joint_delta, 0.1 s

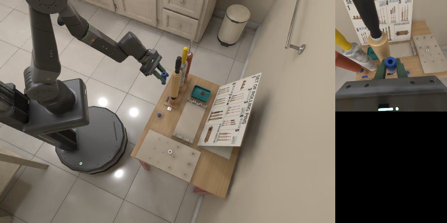R joints -8 35 113 -98 33 -45, 594 -41 278, 57 -47 -67, -64 -77 0, 24. Torso joints 486. Base. Camera 454 -541 1092, 13 36 -92, 97 -24 4

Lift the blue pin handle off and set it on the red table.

R537520520403491579476 B500500500
